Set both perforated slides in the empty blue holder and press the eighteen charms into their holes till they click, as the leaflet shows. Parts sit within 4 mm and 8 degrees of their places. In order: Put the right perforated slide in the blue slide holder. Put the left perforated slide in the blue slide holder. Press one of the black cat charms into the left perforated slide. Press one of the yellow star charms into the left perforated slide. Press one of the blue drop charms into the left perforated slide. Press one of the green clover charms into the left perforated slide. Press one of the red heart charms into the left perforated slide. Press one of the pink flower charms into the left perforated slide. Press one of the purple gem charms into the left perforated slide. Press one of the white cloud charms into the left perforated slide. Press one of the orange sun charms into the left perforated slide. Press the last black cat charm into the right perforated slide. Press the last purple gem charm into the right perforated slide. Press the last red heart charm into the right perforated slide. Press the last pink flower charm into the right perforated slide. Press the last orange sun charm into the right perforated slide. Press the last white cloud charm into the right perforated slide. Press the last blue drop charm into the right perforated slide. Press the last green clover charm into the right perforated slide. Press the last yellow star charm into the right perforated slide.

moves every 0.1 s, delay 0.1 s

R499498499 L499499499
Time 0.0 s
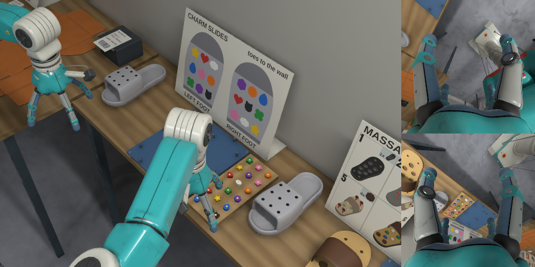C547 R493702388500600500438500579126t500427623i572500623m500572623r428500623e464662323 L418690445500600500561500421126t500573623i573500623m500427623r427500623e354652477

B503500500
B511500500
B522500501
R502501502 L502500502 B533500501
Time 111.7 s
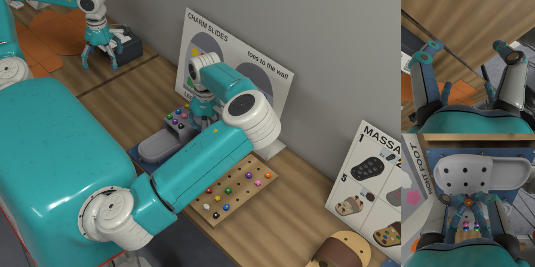C547 R497743485500600500400500506014t500486623i515500623m500514623r487500623e519671421 L422732545500600500566500425108t500561623i561500623m500439623r439500623e350676554

R478502527
R487505515
R495505506
R499503502
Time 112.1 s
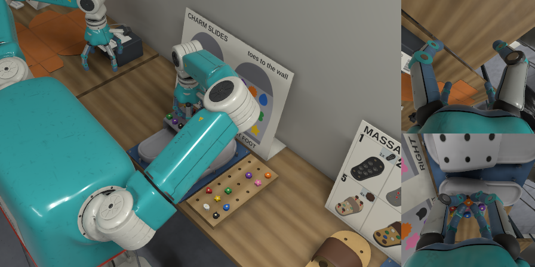C547 R489745495500600500400500506014t500486623i515500623m500514623r487500623e514674429 L421732545500600500566500425108t500561623i561500623m500439623r439500623e350676554

hold
hold
hold
hold
R500500500
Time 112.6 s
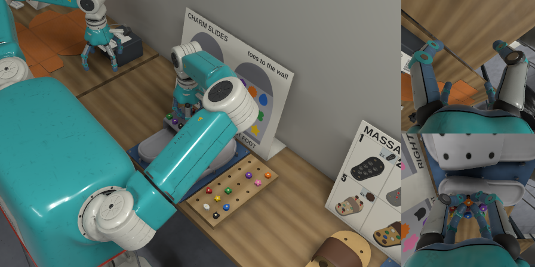C547 R489746495500600500400500506014t500486623i515500623m500514623r487500623e514674429 L422732545500600500566500425108t500561623i561500623m500439623r439500623e350676554

R500502500
R500505500
R500507499
R499504499
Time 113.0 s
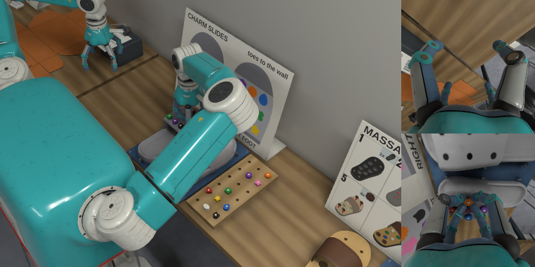C547 R489747495500600500400500506014t500487623i515500623m500514623r487500623e514675430 L422732545500600500566500425108t500561623i561500623m500439623r439500623e350676554

hold
hold
R499503500t500508496i488500494m500487493r512500494
R499508500t500514492i480500488m500479487r520500488
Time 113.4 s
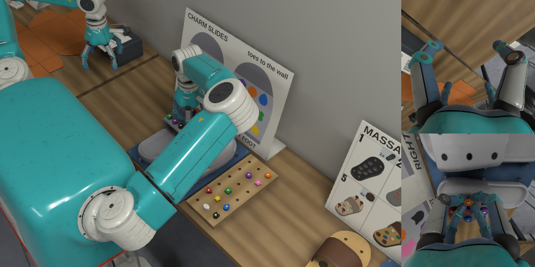C547 R489748495500600500400500506014t500486623i515500623m500514623r487500623e514675430 L422732545500600500566500425108t500561623i561500623m500439623r439500623e350676554

R500512499t500519488i474500482m500473482r526500482
R500515499
R500515499r526500482
R499512499i475500484
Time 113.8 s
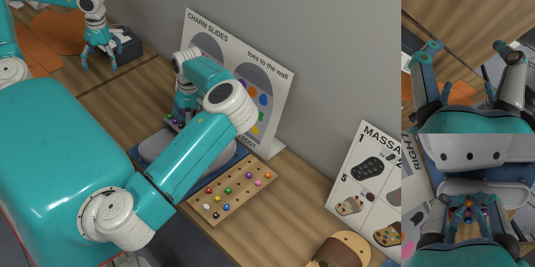C547 R489750496500600501400500506012t500487622i514500621m500513622r488500622e514676430 L421732544500600500566500425108t500561623i561500623m500439623r439500623e350676554

R500504499
R500497499
R500497499
hold
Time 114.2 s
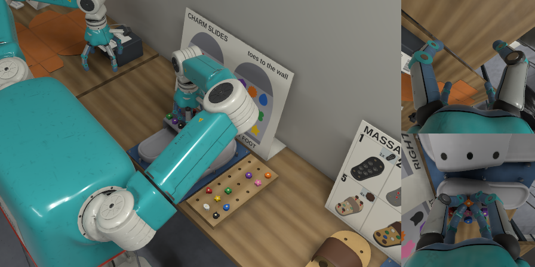C547 R489749496500600500400500506012t500487622i514500622m500513622r488500622e514676430 L422732545500600500566500425108t500561623i561500623m500439623r439500623e350676554

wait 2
Rt500514492i480500488m500479487r520500487
Rt500505498i493500497m500492497r507500497
Rt500499500i501500500m500501500r499500500
Rt500498500i502500500m500502500r498500500
Rt500497500i503500500m500503500r497500500
hold
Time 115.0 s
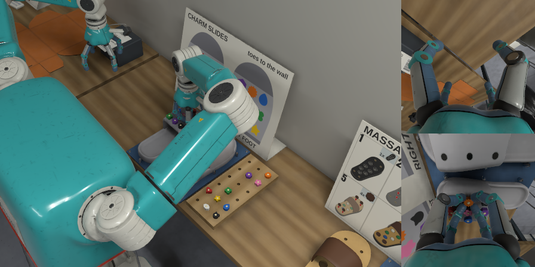C547 R489749495500600500400500506019t500484623i517500622m500517623r485500622e514676430 L422732545500600500566500425108t500561623i561500623m500439623r439500623e350676554

hold
Ri500500499
Ri499500500
hold
R499498499
R499492499
R500486496500501500500t500499500i501500500m500501500r499500500
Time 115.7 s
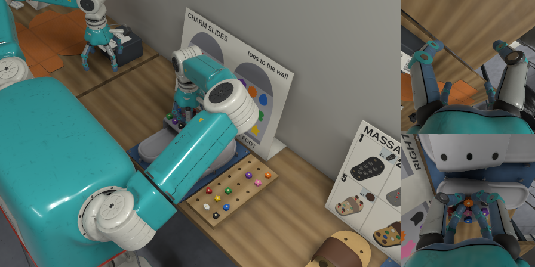C547 R489748495500600500400500506020t500483623i517500622m500517623r484500623e514675430 L422732545500600500566500425108t500561623i561500623m500439623r439500623e350676554

R503484483500503500500t500498500i502500500m500502500r498500500
R507487467500505500500t500498500r497500500
R510492455500507500500t500498500i502500500m500502500
R511497449500508500500i502500501
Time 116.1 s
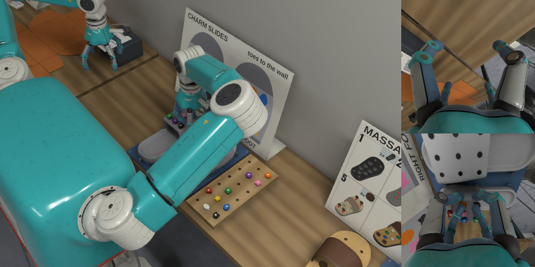C547 R492743483500600500401500513024t500481623i519500622m500519623r481500623e520669419 L422732545500600500566500425108t500561623i561500623m500439623r439500623e350676554

R512498446500508500500
R512498446499509500500e515487453
R512499446499509500500e512489453
R511499447499508500500e511493450
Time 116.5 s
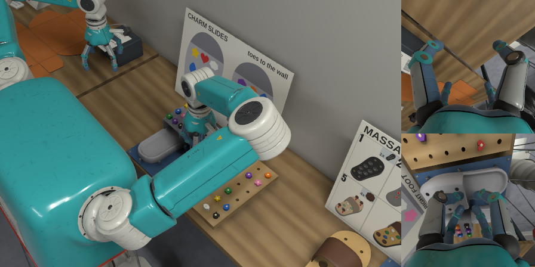C547 R497743463500600500403500524026t500481623i520500623m500520623r481500623e526665404 L422732545500600500566500425108t500561623i561500623m500439623r439500623e350676554

R511499447500508500500e508496448
R512500446500509500500e505499446
R512504447499509500500
R511511451499508500500
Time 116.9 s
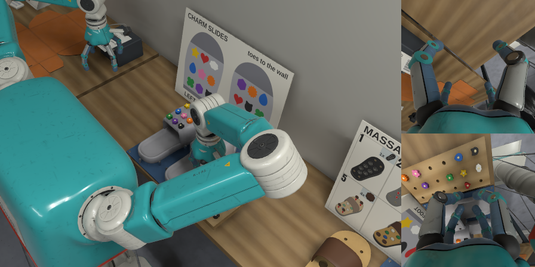C547 R504744437500600501408500538026t500480623i520500623m500520623r480500623e530663375 L422732545500600500566500425108t500561623i561500623m500439623r439500623e350676554

R508524460499505500500
R506535470500503500500
R503535483
R501529493
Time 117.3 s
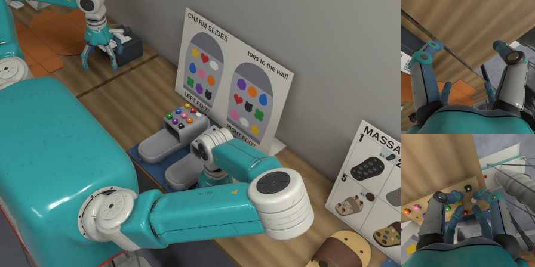C547 R507757424500600501410500543026t500480623i520500623m500520623r480500623e533671364 L422732545500600500566500425108t500561623i561500623m500439623r439500623e350676554

R500520498e505509509
R500512500e503503508
R500505500
R499502499
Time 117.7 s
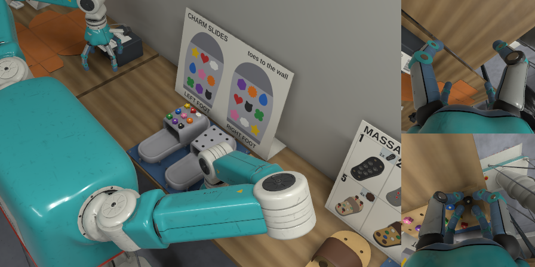C547 R507764423500600501410500543026t500480623i520500623m500520623r480500623e534673367 L422732545500600500567500425108t500561623i561500623m500439623r439500623e350676554

hold
hold
R500498500
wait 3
Rt500504500i495500500m500496500r504500500
hold
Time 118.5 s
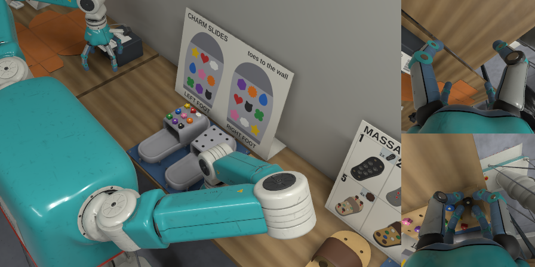C547 R507764423500600501410500543026t500480623i520500623m500520623r480500623e534674367 L422732545500600500566500425108t500561623i561500623m500439623r439500623e350676554

Rt500504500i495500500m500496500
Rt500504500i495500500m500496500r504500500
Rt500504500i495500500m500496500r504500500
Rt500504500i495500499m500496500r504500500
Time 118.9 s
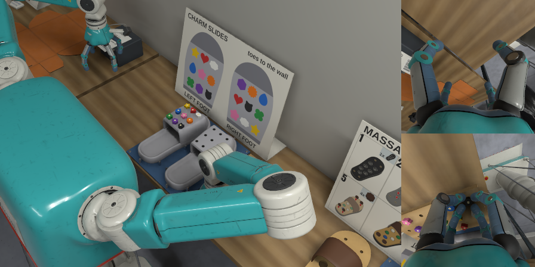C547 R507764423500600501410500543016t500486623i514500624m500515623r485500623e534674367 L422732545500600500566500425108t500561623i561500623m500439623r439500623e350676554

Rt500504500i499500499m500495500r499500500
Rt500501499i496500498m500497499r503500499
Rt500504497i491500496m500493496r508500496
Rt500506496i488500494m500490494r512500494
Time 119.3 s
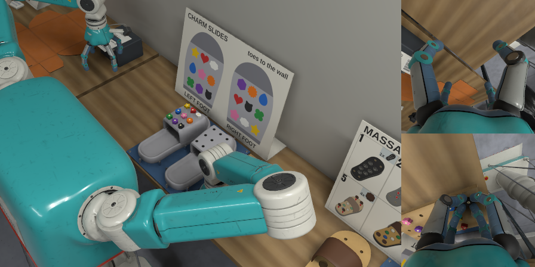C547 R507764423500600501410500543012t500487623i513500623m500513624r485500623e534674367 L422732545500600500566500425108t500561623i561500623m500439623r439500623e350676554

R499496500i489500495r510500495
R499490500
R500479501
R500468503500501500500
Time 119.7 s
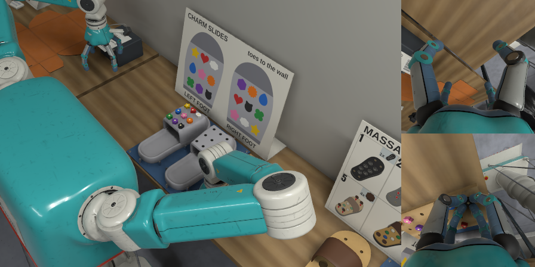C547 R507762423500600500410500543011t500488622i512500623m500512623r487500623e533672365 L422732545500600500566500425108t500561623i561500623m500439623r439500623e350676554

R499462512500502500500
R499462525
R499470538499502500500
R499483546e498488544
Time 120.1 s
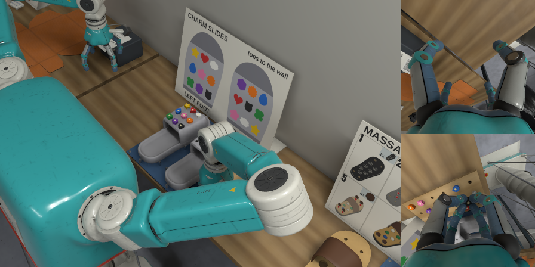C547 R507746431500600501411500545011t500488622i512500623m500512623r487500623e531665371 L421732545500600500566500425108t500561623i561500623m500439623r439500623e350676554

R498492550500502500500e497493549
R498497551e497499549
R498498551501502500500e496504549
R499499551501502500500e493505547
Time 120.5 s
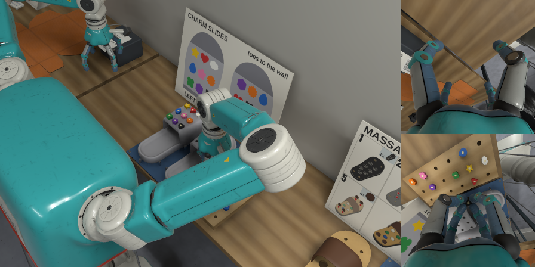C547 R506743453500600500412500547011t500488622i512500623m500512623r487500623e529664392 L422732545500600500566500425108t500561623i561500623m500439623r439500623e350676554

R499499550501502500500
R498499545500502500500
R498501534
R499505519
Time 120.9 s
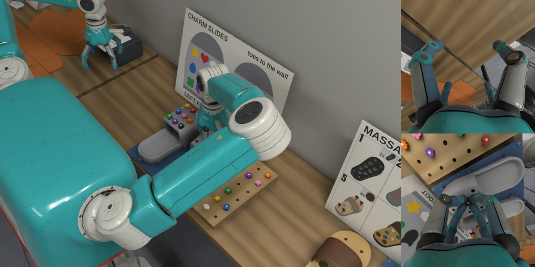C547 R505743473500600499414500550011t500488622i512500623m500512623r487500623e524667409 L422732545500600500566500425108t500561623i561500623m500439623r439500623e350676554

R500506507
R500503501
hold
R499499500
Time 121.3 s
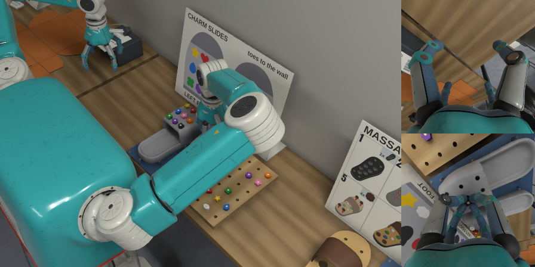C547 R505746477500600500414500550011t500488622i512500623m500512623r487500623e524668411 L422732545500600500566500425108t500561623i561500623m500439623r439500623e350676554

hold
hold
R500500500
R501502500
R501505499
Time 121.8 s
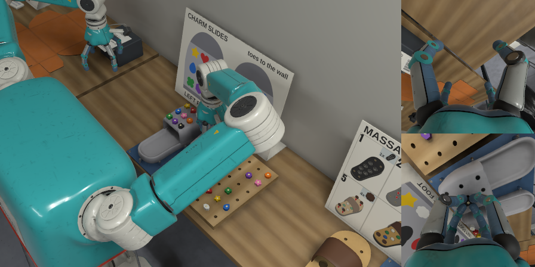C547 R505747477500600500414500550011t500488622i512500623m500512623r487500623e524669412 L422732545500600500566500425108t500561623i561500623m500439623r439500623e350676554

R500506499
R499504499
hold
hold
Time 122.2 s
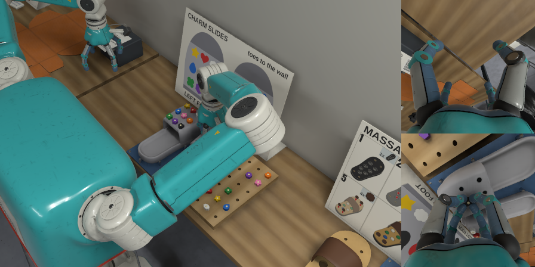C547 R505748477500600500414500550011t500488622i512500623m500512623r487500623e525670412 L422732545500600500566500425108t500561623i561500623m500439623r439500623e350676554

R499503500t500507497i487499494m499488494r512499494
R499508500t500513492i479499487m499480487r521499487
R499512499t500518489i473499481m499474482r526499482
R499515499500500500500i473499481
R500515499r526500483
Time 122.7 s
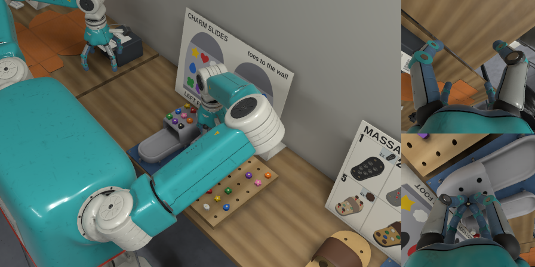C547 R505750477500600501414500550009t500489622i511500622m500511622r487500622e525670412 L421732544500600500566500425108t500561623i561500623m500439623r439500623e350676554

R500512499
R500504499
R500497499
R500497499
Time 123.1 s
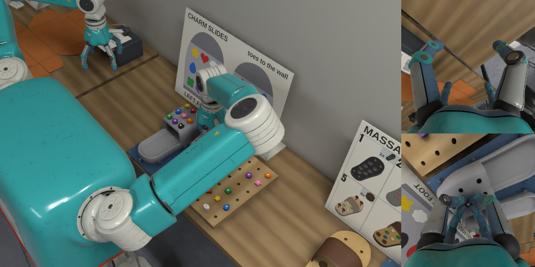C547 R505749477500600501414500550009t500489622i511500622m500512622r487500622e525670412 L421732545500600500566500425108t500561623i561500623m500439623r439500623e350676554

hold
hold
hold
Rt500513493i479500487m500480488r521500488
Rt500505498i492500497m500493497r508500497
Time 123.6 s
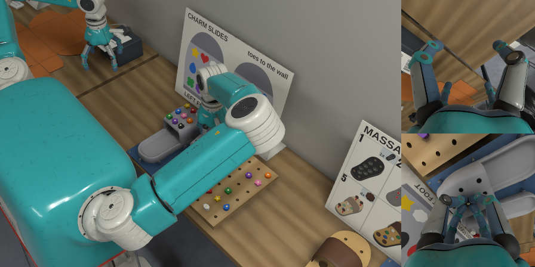C547 R505749477500600500414500550009t500489622i511500622m500512622r487500622e525670412 L422732545500600500566500425108t500561623i561500623m500439623r439500623e350676554

Rt500499500i501500500m500501500r499500500
R500499499t500498500i502500500m500502500r498500500
Rt500497499i503500499m500503499r497500499
Rt500496499i503500499m500503499r496500499
Rt500495500i506500500m500505500r495500500
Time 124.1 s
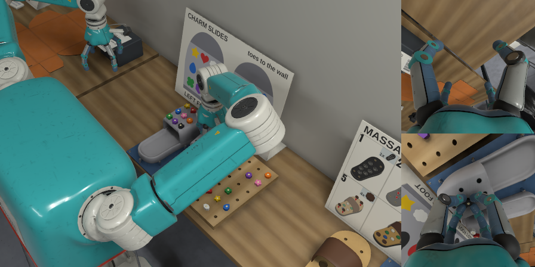C547 R505749477500600500414500550015t500486622i514500622m500515622r484500622e525670412 L422732545500600500566500425108t500561623i561500623m500439623r439500623e350676554

Rt500495501m500504501r497500501
R499498500i504500501
R499493500t500498501r499500501
R501488498
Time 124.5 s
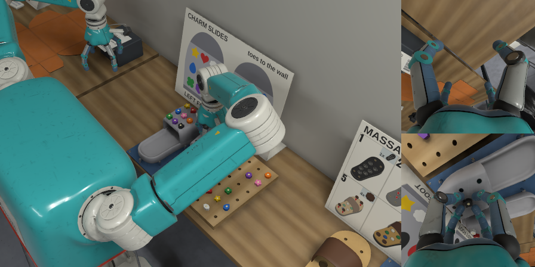C547 R505749477500600500414500550024t500481623i519500623m500519623r481500623e525670412 L422732545500600500566500425108t500561623i561500623m500439623r439500623e350676554

R508485493500496500500
R515485486500491500500
R522490480500487500500
R527497477500484500500
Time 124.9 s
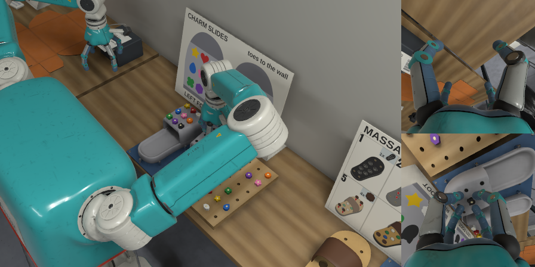C547 R510743473500600500409500542025t500480623i519500623m500519623r480500623e527668404 L422732545500600500566500425108t500561623i561500623m500439623r439500623e350676554

R528500476500483500500
R528502476500482500500
R527507477500482500500
R525515478500484500500
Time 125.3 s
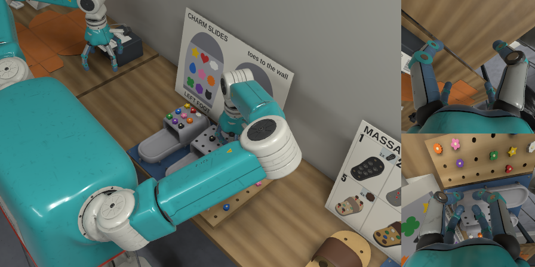C547 R523744463500600500402500517025t500480623i519500623m500519623r480500623e533672393 L422732545500600500566500425108t500561623i561500623m500439623r439500623e350676554

R519527483500490500500
R514535487
R507532493
R502525497e502509506
